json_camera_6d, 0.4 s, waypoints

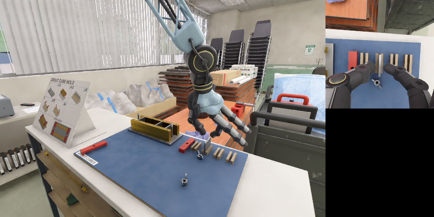R 169 86 587, 23 83 51, 80 13 -58, 16, tips 0 -21 176, 30 126 156, 0 19 178, -30 126 155. Camera 1220, -2 -95 -31
{"arm": {"position": [0.169, 0.086, 0.587], "rotation": [0.551, -0.540, 0.636, 0.801, 0.132, -0.583], "gripper": 0.016, "thumb": [0.000, -0.021, 0.176], "index": [0.030, 0.126, 0.156], "middle": [0.000, 0.019, 0.178], "ring": [-0.030, 0.126, 0.155]}}

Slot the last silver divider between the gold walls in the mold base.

{"arm": {"position": [0.171, 0.119, 0.597], "rotation": [0.551, -0.540, 0.636, 0.802, 0.131, -0.583], "gripper": 0.016, "thumb": [0.000, -0.021, 0.175], "index": [0.030, 0.127, 0.155], "middle": [0.000, 0.019, 0.178], "ring": [-0.030, 0.126, 0.155]}}
